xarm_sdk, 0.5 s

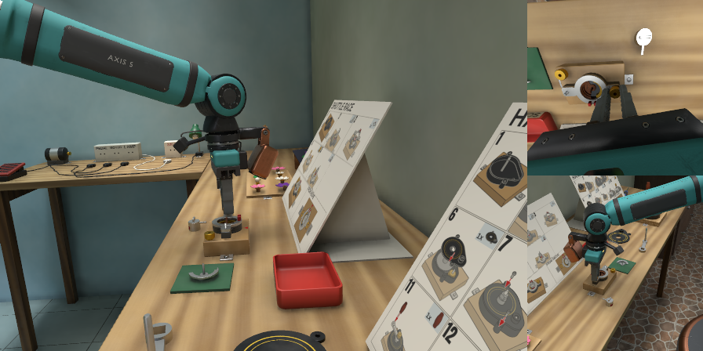R 523 448 65, 0 0 -100, -43 90 0, 18. Camera 776 -276 284, -23 95 -20, 97 22 -5
arm.set_servo_cartesian([522.9, 447.8, 64.7, 179.9, -0.1, -154.7])
arm.set_gripper_position(137)

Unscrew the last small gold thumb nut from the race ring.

arm.set_servo_cartesian([522.3, 447.4, 65.2, 179.9, -0.1, -84.8])
arm.set_gripper_position(0)
